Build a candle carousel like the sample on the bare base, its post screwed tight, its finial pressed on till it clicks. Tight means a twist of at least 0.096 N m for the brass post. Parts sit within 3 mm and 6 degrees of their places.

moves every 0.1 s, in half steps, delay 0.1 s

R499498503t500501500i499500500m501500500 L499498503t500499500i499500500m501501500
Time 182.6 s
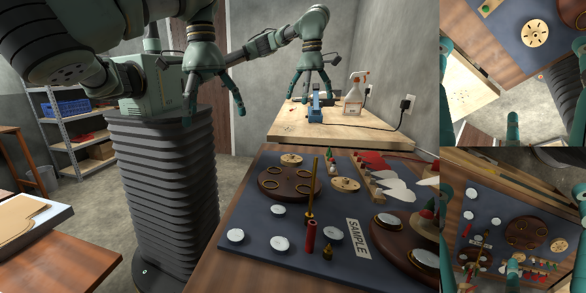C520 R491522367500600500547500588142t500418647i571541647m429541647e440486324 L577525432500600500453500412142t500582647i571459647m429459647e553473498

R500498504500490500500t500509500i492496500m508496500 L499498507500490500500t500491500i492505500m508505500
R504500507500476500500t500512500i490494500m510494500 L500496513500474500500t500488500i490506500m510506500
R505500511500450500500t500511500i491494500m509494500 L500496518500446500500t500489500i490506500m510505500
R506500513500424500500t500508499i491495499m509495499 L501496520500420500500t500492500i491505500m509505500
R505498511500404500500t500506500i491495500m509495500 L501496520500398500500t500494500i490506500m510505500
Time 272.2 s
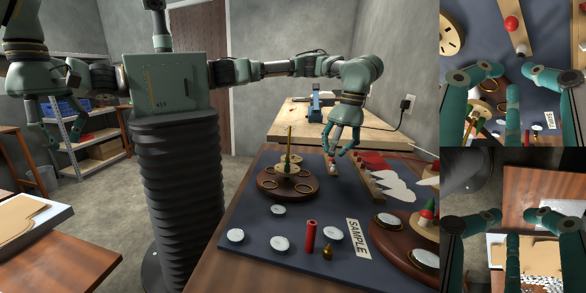C520 R414528348500600500427500431031t500477646i520512647m480512646e344478357 L587565396482598502597518483026t500521647i518489646m481490647e594498465

L505508502501498497500
L498500501
hold
hold
hold
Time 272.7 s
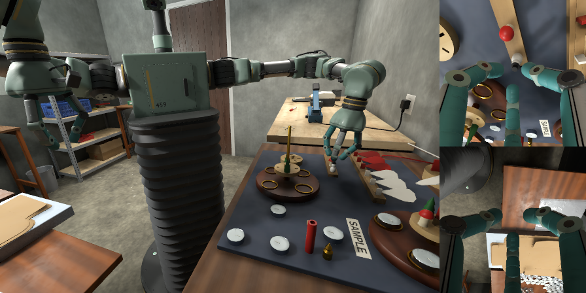C520 R413528348500600500427500431031t500477646i520512647m480512646e344478357 L589568396483598503597517486026t500521647i518489646m481490647e594499464

hold
L496496502
hold
hold
L498496501
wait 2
L500514500
L500530500
L500542500
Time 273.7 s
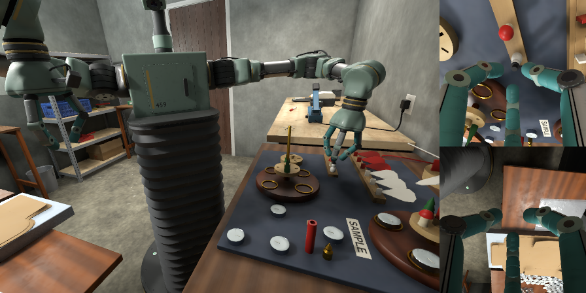C520 R413528348500600500427500431031t500477646i520512647m480512646e344478357 L589568396483599503597517485026t500521647i518489646m481490647e594499464

L500540500
L499528503
hold
hold
Lt500496500i497502500m504502500
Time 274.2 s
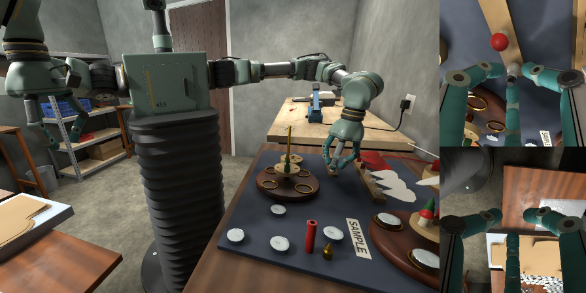C520 R414528348500600500427500431031t500477646i520512647m480512646e344478357 L589575396483598503597517485026t500521647i518489646m481490647e594501463

L498496501t500495500
Lt500495500i496502500m504502500
Lt500495500i496502500m504502500
Lt500495500i496502500m504502500
Lt500495500i496502500m504502500
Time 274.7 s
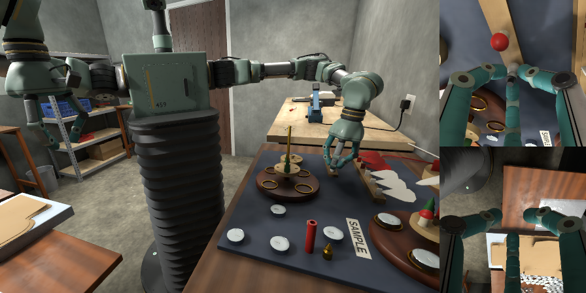C520 R414528348500600500427500431031t500477646i520512647m480512646e344478357 L589575396483598503597517485015t500515647i514492646m486492647e594501463

Lt500495500i496503500m505503500
Lt500499499i499501499m501501499
Lt500497498i495503497m505503497
Lt500495496i493504495m507504495
Lt500494497i493504496m507504496
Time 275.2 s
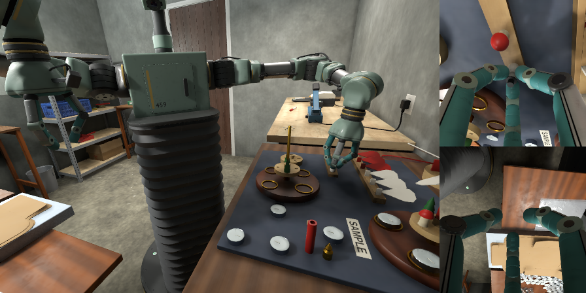C520 R413528348500600500427500431031t500477646i520512647m480512646e344478357 L589575396483598503597517485010t500512646i512493646m489494647e594501463

Lt500495498
Li494503497
hold
Lm506503497
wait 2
L498482501
L496466502
L485450496
